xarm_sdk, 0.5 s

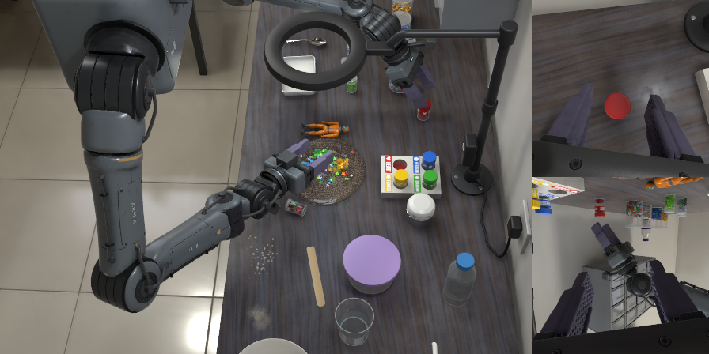R 329 8 146, 59 78 -22, -81 56 -17, 60. L 578 242 85, 54 -19 -82, -33 -94 0, 55. Base. Camera 421 -1015 1498, -12 57 -81, 99 10 -8
right.set_servo_cartesian([329.4, 8.3, 145.5, -142.4, 73.7, -88.3])
right.set_gripper_position(544)
left.set_servo_cartesian([578.3, 242.2, 85.0, -179.9, -35.1, -19.3])
left.set_gripper_position(499)
base.move(0.0, 0.0, 0.0)

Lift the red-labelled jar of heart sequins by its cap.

right.set_servo_cartesian([329.4, 8.2, 145.5, -142.5, 73.7, -88.3])
left.set_servo_cartesian([577.7, 242.2, 62.8, -179.8, -35.1, -19.3])
